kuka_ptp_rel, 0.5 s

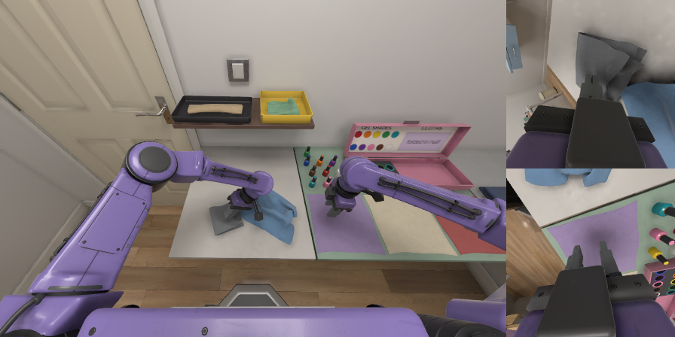R joints 96 74 75 125 -65 -97 -2, 407 -281 122, 0 0 -100, 99 -13 0, 34. L joints 98 -1 49 81 -35 -111 127, 420 99 43, -21 60 -77, 25 -73 -64, 1. Torso joints 748. Base. Head 0 50. Camera 127 0 680, 64 0 -77, 0 -100 0

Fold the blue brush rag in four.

R: PTP_REL {A1 -0.04, A2 -0.01, A3 -0.03, A4 0.04, A5 -0.11, A6 0.07, A7 0.03}
L: PTP_REL {A1 -3.04, A2 -2.57, A3 0.08, A4 -4.69, A5 -0.38, A6 -0.43, A7 -0.46}
L: GRIP(5.5)
